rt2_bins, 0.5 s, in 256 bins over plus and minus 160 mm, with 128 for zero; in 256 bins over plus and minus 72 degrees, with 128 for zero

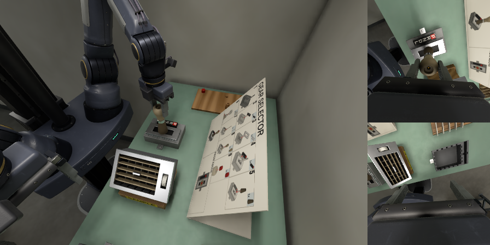R 381 -220 284, 0 0 -100, 0 -100 0, 110. L 354 161 171, 0 -1 -100, 97 -25 0, 45. Base. Camera 632 -181 592, -31 58 -75, 89 45 -2

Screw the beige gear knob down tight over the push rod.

0 128 128 128 128 128 128 0 128 128 128 129 128 24 165 128 128 128
